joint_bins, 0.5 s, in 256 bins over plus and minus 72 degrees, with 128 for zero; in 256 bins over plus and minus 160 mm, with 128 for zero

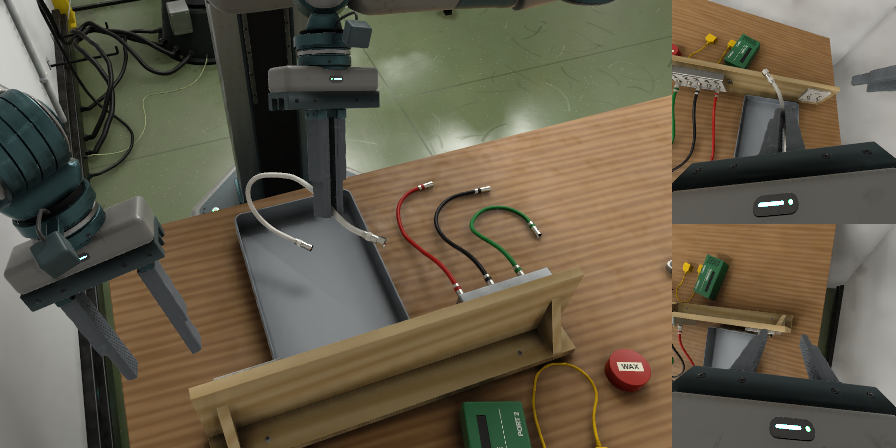R joints 101 43 -100 82 -83 67 -143, 767 -270 1010, 30 22 -93, 6 -97 -22, 61. L joints 95 16 -90 115 55 -87 119, 635 -49 1027, 62 -15 -77, 21 -92 35, 6. Torso joints 678. Base. Camera 1097 -171 1578, -61 17 -77, 27 96 0

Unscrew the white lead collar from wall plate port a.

128 128 127 128 128 127 128 121 116 131 116 128 112 137 127 0 129 128 128 128
